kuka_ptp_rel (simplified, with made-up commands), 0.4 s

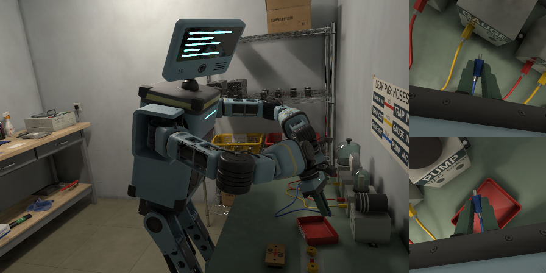R joints 94 37 -90 99 -124 83 85, 556 -202 939, 37 -15 -92, -35 -94 1, 14. L joints 101 19 -98 86 -117 79 90, 574 89 937, 36 12 -92, 30 -95 -1, 14. Torso joints 481. Base. Camera 475 -1189 1473, -29 92 -26, 96 27 -9

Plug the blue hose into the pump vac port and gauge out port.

R: PTP_REL {A1 -2.22, A2 -4.81, A3 -1.36, A4 -7.96, A5 0.03, A6 -9.28, A7 -15.08}
R: GRIP(0.3)
L: PTP_REL {A1 -2.82, A2 1.39, A3 -1.29, A4 -2.29, A5 -0.92, A6 -9.13, A7 -14.66}
L: GRIP(0.3)
